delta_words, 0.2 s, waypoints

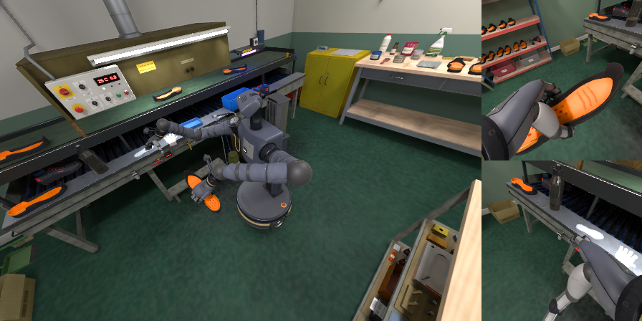R -652 662 811, -11 90 -42, -90 9 43, 96, tips 15 -36 106, 21 130 107, 4 131 108, -13 131 104, -31 125 83. L -273 679 485, -21 90 37, 83 -4 55, 65, tips 15 -5 124, 21 -87 126, 4 -84 126, -12 -83 121, -27 -88 110. Base. Camera 1592, -7 70 71, 99 10 0

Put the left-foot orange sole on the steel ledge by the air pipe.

R right 0t500500500i500500500m500500500r500500500l500500500 L up 1 close 15t501491500i500506500m500503500r500500500l499497499 B511500499
